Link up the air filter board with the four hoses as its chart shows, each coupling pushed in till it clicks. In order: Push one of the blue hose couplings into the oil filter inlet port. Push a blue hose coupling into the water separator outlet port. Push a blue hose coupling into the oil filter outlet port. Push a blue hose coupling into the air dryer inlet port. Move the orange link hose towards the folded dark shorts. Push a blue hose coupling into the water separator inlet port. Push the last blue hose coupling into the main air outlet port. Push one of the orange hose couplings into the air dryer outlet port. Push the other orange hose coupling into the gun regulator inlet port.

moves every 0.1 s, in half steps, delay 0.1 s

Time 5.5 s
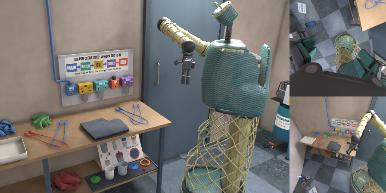C521 R573627670500600500516500599112e542551785

hold
R500494500
R500482500e500482500
R500466500e500464500
R503454499e500456500
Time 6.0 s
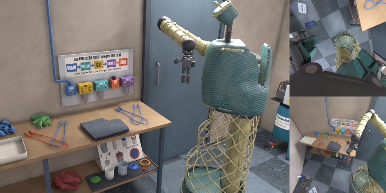C521 R573624670500600500516500599112e542550785

R503450499e502456501
R500452500e502458501
R500460500e500460500
R500462500e500460500
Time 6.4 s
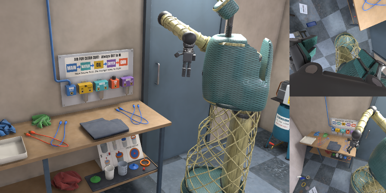C521 R573614670500600500516500599112e542540785

R500464500e498462499
R500472500e497464498
hold
hold
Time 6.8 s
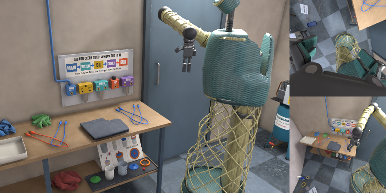C521 R573607670500600500516500599112e542532785

hold
hold
hold
B499500501
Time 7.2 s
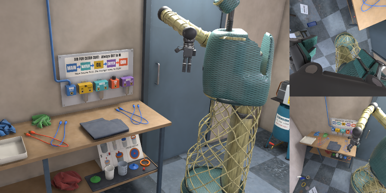C521 R573608670500600500516500599112e541531785

B493500506
B483500515
B471499525
R510498495 B461499534
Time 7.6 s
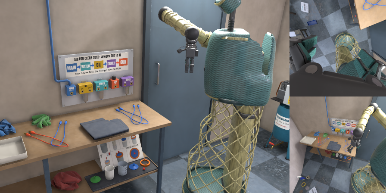C521 R579608667500600500513500599112e544532782

R510498495 B452498541
B444498548
B439497551
B436497554
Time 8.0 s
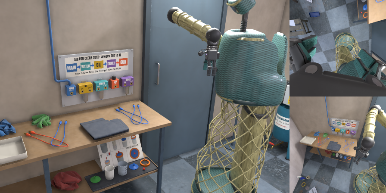C521 R611608654500600500500500600112e559531765

B435497555
B436497554
B439497551
B445497546
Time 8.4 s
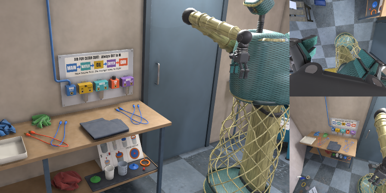C521 R654608644500600500483500599112e583531744

B453498539
B462499530
B472499522
B484499514
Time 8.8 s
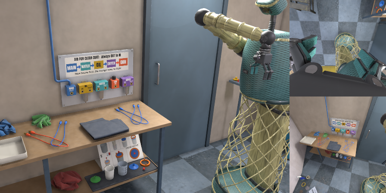C521 R683607641499600500472500596112e603531732

R493500500 B496500506
B507500504
B518500508
R497502498 B528500514
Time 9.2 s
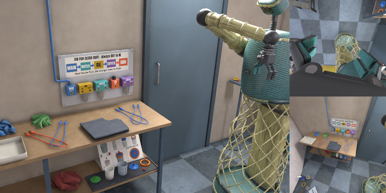C521 R684607641499600500470500596112e605531730

B537500519
B545501523
B552501526
R498500499 B557501526
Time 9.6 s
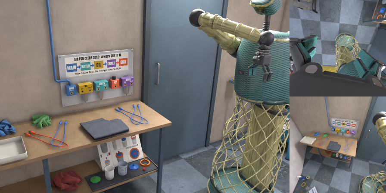C521 R675607633500600500466500594112e591531718

B561501528
B564502529
B564502529
B562501527
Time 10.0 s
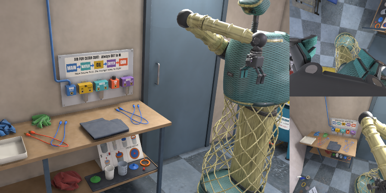C521 R657607618500600500457500590112e569531697

B559501526
B554501525
B548501522
B540501518
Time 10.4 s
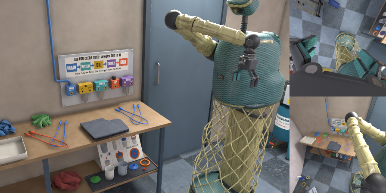C521 R643607604500600500450500587112e548531676

B531501514
B521500509
B511500504
hold
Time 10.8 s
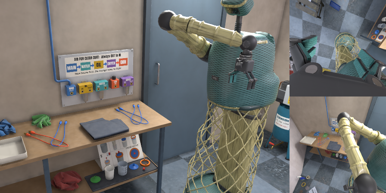C521 R637608596500600500447500585112e538531663

hold
hold
R498500499
hold
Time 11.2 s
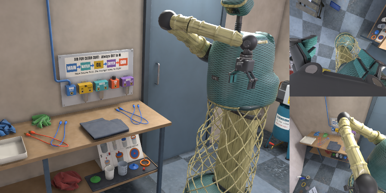C521 R637607596500600500447500585112e537531662

hold
hold
R490500505500508500460
R475500515500516500460
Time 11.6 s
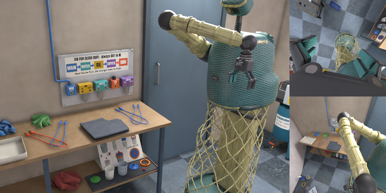C521 R637607596500600500447500585112e537531662

R453500528500528500460
R432500538500542500466
R414498549500554500500
R402498557500562500500
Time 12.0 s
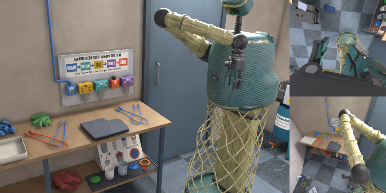C521 R625608603500600500471500596060e531529672

R396500559500566500500
R396500559502566501500
R397498557502564501500
R397500557502564501500
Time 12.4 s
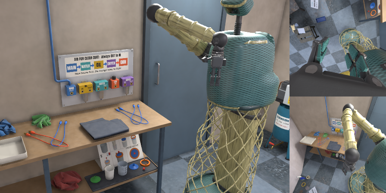C521 R605607614500600499514501599060e520524696

R397500557502566501500
R396500559502566501500
R396498559502566501500
R397498557502566501500
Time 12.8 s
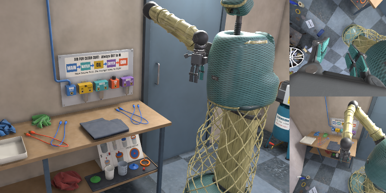C521 R579608627500600500565500576060e513522721

R396498556502564501500
R396500556501564503500
R397500557501566503500
R400500561502566501500
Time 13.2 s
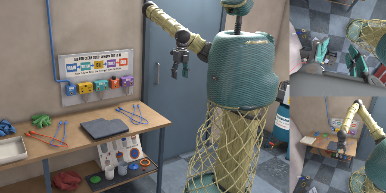C521 R556607640500600500593500536060e512522746

R407498568502564501500
R417498576501564503500
R428498587502564504500e518518605
R436498597503564502500
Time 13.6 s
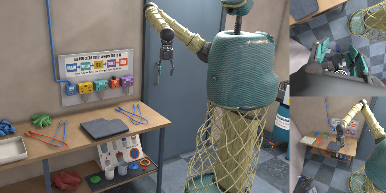C521 R536607655501600499599499487060e513525768

R443500601502564501500
R446500605502564501500
R447498606502562501500
R446498605503562502500
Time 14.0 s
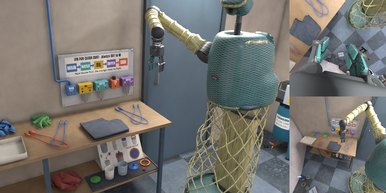C521 R523608677501600499582499442060e519532794

R446498605503564502500
R446498605503564502500e539566598
R446498605503564502500e537576590
R446498605503564502500
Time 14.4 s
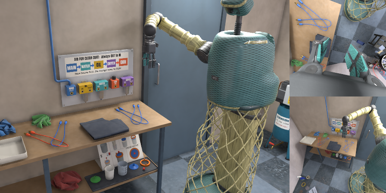C521 R511607700501600499545499411060e527545817

R446498605502562501500
R448498602503562502500
R453498593504556500500
R459498576504546500500e519578538
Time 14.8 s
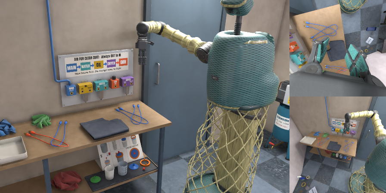C521 R499607722500600499500499400060e536564835

R469498554503534502500
R482498534503522502500
R493496515
R499498502
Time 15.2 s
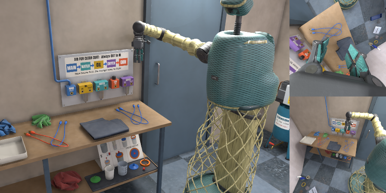C521 R493608733500600499477499403060e540577841

hold
hold
R500498500
hold
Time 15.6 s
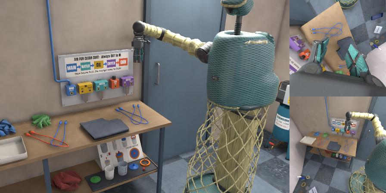C521 R493607733500600500478500403060e540577841

hold
R501496498
hold
R501498498
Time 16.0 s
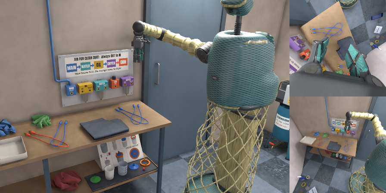C521 R493607733500600500478500403060e540577841

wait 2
R501500498
R499504495
R491510492499498502500
R482520487501496503500
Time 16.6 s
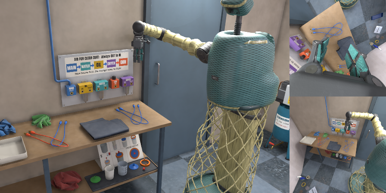C521 R493608733500600500478500403060e539577841

R474530482501494503500
R469538479500492504500
R461546479500490507500e488478486
R454554479501486510500e487470483
